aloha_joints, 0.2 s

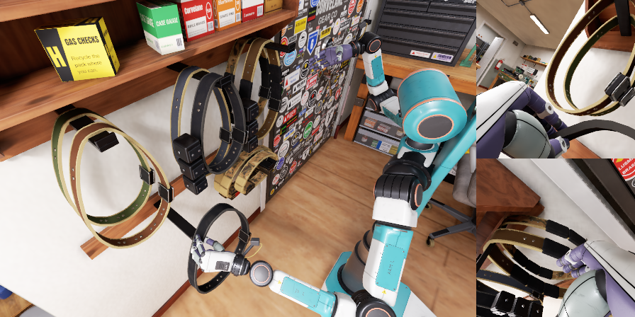R joints 76 47 -15 110 -87 76 -79, 494 -137 1313, -1 99 -12, 96 -3 -27, 93, tips 15 -10 122, 21 103 119, 4 105 123, -13 105 119, -28 101 98. L joints -22 44 41 102 -13 -6 130, 466 630 981, 98 -17 -14, -21 -89 -41, 0, tips 16 -38 122, 24 -51 120, 6 -54 123, -12 -54 119, -27 -51 106. Torso joints 332. Camera 73 841 1702, 51 -54 -67, -75 -66 -4
[-0.378, 0.776, 0.711, 1.773, -0.226, -0.100, 2.261, 0.00, 0.016, -0.038, 0.122, 0.024, -0.051, 0.120, 0.006, -0.054, 0.123, -0.012, -0.054, 0.119, -0.027, -0.051, 0.106, 1.321, 0.816, -0.258, 1.929, -1.514, 1.329, -1.373, 1.00, 0.015, -0.010, 0.122, 0.021, 0.103, 0.119, 0.004, 0.105, 0.123, -0.013, 0.105, 0.119, -0.028, 0.101, 0.098, 0.332]

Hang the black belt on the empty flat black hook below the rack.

[-0.277, 0.722, 0.666, 1.596, -0.246, 0.051, 2.204, 0.00, 0.026, -0.076, 0.097, 0.019, -0.037, 0.113, 0.005, -0.043, 0.117, -0.012, -0.047, 0.116, -0.026, -0.049, 0.106, 1.316, 0.817, -0.256, 1.931, -1.514, 1.327, -1.375, 1.00, 0.015, -0.010, 0.122, 0.021, 0.103, 0.119, 0.004, 0.105, 0.123, -0.013, 0.105, 0.119, -0.028, 0.101, 0.098, 0.333]
